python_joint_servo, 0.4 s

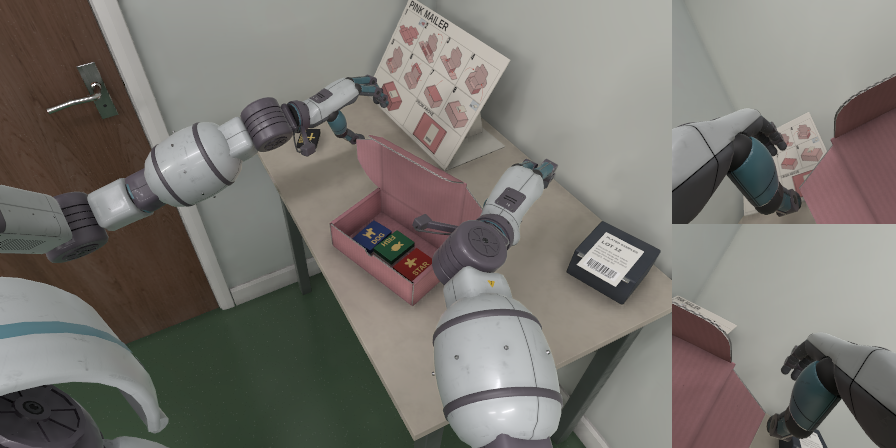R joints 50 44 -46 108 -14 -47 74, 820 -195 207, 67 10 -74, 74 -5 67, 73, tips 21 11 153, 30 104 154, 6 104 154. L joints 40 31 -25 104 3 -37 40, 842 189 205, 65 -17 -74, -75 4 -67, 73, tips 21 -11 153, 30 -104 155, 6 -105 154. Torso joints 515. Base. Camera 150 -449 864, 45 52 -72, 70 -72 -7
right.servo_j([0.877, 0.771, -0.806, 1.886, -0.239, -0.813, 1.299])
right.gripper.move(0.073)
right.move_thumb(0.021, 0.011, 0.153)
right.move_index(0.030, 0.104, 0.154)
right.move_middle(0.006, 0.104, 0.154)
left.servo_j([0.706, 0.544, -0.437, 1.809, 0.051, -0.637, 0.705])
left.gripper.move(0.073)
left.move_thumb(0.021, -0.011, 0.153)
left.move_index(0.030, -0.104, 0.155)
left.move_middle(0.006, -0.105, 0.154)
torso.move(0.515)
base.move(0.000, 0.000, 0.000)

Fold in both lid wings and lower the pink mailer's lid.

right.servo_j([0.839, 0.770, -0.806, 1.965, -0.257, -0.857, 1.290])
right.move_middle(0.006, 0.105, 0.154)
left.servo_j([0.637, 0.524, -0.409, 1.912, -0.009, -0.704, 0.720])
